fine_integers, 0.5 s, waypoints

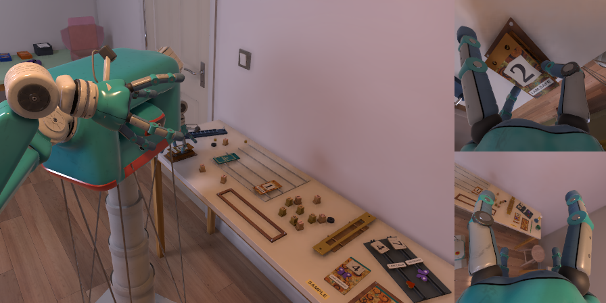R 376 -285 620, 54 77 -34, 77 -61 -15, 126, tips 0 -73 123, 72 0 123, 0 72 123, -72 0 123. L -77 482 45, 1 -1 -100, 88 -47 1, 53, tips 0 32 123, 91 0 113, 0 -34 123, -90 0 113. Base. Camera 728 -792 898, -35 79 -50, 90 43 5
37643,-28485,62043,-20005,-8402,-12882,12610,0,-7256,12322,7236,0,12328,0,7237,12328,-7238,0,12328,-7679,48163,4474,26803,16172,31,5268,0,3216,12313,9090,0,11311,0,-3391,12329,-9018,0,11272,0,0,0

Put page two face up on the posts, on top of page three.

37658,-28488,62036,-20005,-8403,-12883,12610,0,-7253,12323,7235,0,12329,0,7235,12329,-7235,0,12329,-7599,48123,2999,26809,16167,48,3796,0,3080,12295,9030,0,11274,0,-3099,12287,-9025,0,11263,27,-1,1
